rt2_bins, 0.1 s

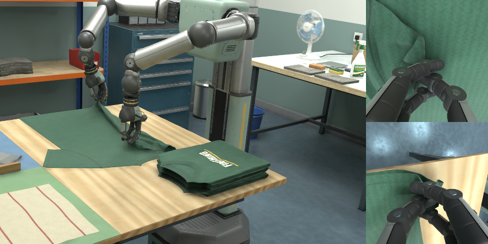R 449 -321 57, -34 0 -94, -94 1 34, 0, tips 0 6 140, 23 -14 139, 0 20 151, -23 -12 140. L 594 161 35, 0 0 -100, 100 1 0, 0, tips 0 -7 140, 23 15 139, 0 -19 151, -23 14 139. Base. Camera 1603 1670 733, -61 -72 -32, -78 63 8

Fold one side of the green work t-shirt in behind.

0 132 128 128 129 134 128 255 128 128 128 128 128 128 128 128 128 128 128 128 128 128 128 128 128 128 254 128 128 128 128 128 128 128 128 128 128 128 128 128 128 128
